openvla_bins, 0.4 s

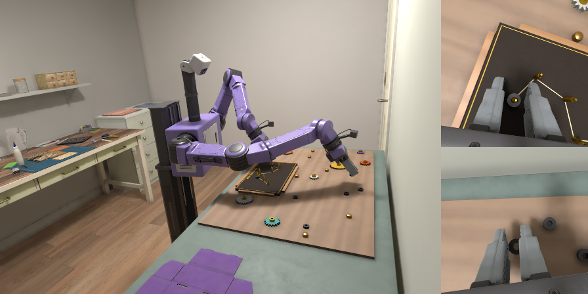R 520 93 1118, 63 77 8, -30 33 -89, 17. L 248 45 1361, 61 79 7, -31 32 -90, 27. Base. Camera 1356, -11 -95 -31

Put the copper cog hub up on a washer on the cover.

72 108 170 126 128 128 0 154 104 164 139 117 160 104 128 128 128
